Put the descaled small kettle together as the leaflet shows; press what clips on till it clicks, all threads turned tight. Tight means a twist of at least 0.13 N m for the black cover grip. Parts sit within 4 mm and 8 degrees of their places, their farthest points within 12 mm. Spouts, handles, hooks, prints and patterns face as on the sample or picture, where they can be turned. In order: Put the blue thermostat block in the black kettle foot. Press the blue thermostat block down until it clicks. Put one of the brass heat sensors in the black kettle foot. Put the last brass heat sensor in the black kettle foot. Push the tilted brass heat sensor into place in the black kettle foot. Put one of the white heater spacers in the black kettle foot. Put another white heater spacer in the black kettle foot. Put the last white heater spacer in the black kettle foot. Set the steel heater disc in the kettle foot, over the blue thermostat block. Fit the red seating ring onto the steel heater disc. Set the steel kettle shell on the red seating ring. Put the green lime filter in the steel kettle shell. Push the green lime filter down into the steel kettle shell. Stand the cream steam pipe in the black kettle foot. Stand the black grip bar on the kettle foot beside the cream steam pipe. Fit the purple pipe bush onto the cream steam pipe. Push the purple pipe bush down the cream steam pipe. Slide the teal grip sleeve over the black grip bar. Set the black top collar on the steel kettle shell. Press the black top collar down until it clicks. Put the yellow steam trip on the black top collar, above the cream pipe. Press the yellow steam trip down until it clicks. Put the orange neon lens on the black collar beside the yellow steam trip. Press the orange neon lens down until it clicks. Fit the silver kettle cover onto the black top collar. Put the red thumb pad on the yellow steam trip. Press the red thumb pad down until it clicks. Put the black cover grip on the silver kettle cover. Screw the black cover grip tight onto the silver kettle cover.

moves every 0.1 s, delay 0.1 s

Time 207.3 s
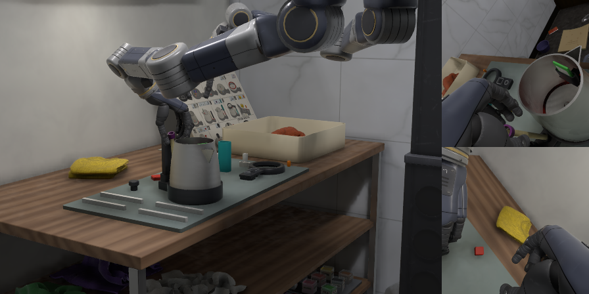C511 R483552692500600499402500520019t515523625i515571625m506544574r490540566l479539559e583518708 L469577655503600504406504465027t515474624i521432625m504431625r488432621l472430609e475527579

hold
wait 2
L500499498502500500500t500498499i500499500r500502500l500501500
L499497499505500499500t500493499i500501500m500501500
L498495499509500497500t500499500i500502500m500502500
L496493499512500497500t500495499m500501500
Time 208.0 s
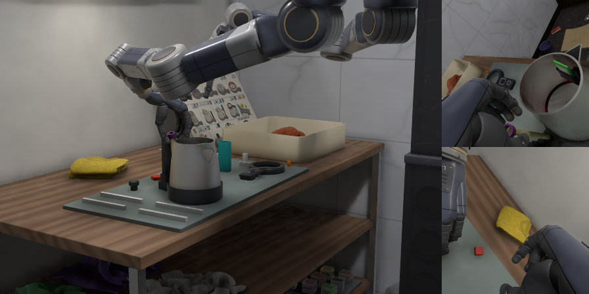C511 R483552692500600499402500520019t515523625i515571625m506544574r490540566l479539559e583518708 L469576655505599512406508466023t515471624i521432625m504432625r488433621l472430609e475528576

L496493499513500497500t500503500m500501500
L496494499513499496500
L497495499510499497500t500503501
L499497499506500498500
hold
